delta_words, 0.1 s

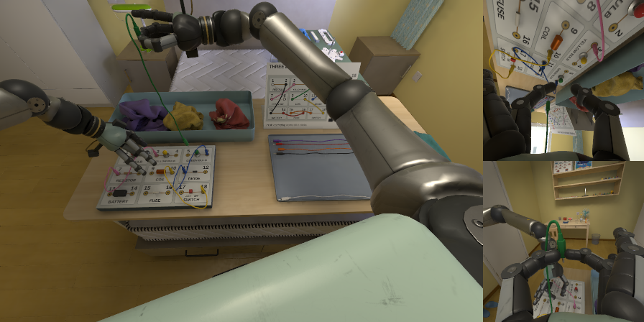R -244 192 500, -97 -1 -25, -25 0 97, 5, tips 0 -13 129, 23 82 143, 0 9 130, -23 83 143. L -342 511 423, 44 86 25, -49 0 87, 23, tips 0 21 145, 23 -102 129, 0 -20 147, -23 -99 132. Base. Head -19 54. Camera 686, 0 81 58, 100 0 0

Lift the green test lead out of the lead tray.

R right 0 close 5t500503498i500501500m500494496r500500500 L right 0 open 1t500500500i500500500m500500500r500496496 B500500500 E500500
